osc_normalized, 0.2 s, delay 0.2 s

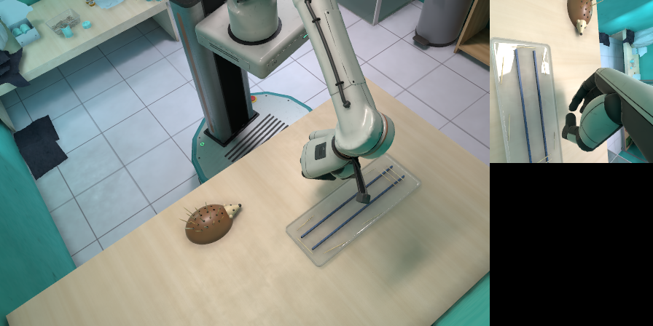R 570 -253 78, 15 48 -87, -82 -42 -38, 0, tips 24 53 155, 26 81 156, 9 62 105, -14 57 94, -30 55 84. Base. Camera 821 -728 954, -44 34 -83, 73 68 -11

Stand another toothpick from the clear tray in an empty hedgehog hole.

[0.068, 0.089, -0.027, -0.114, -0.039, 0.184, 0.99, 0.000, 0.000, 0.000, 0.000, 0.000, 0.000, 0.000, 0.000, 0.000, 0.000, 0.000, 0.000, 0.000, 0.000, 0.000, 0.000, 0.000, 0.000]
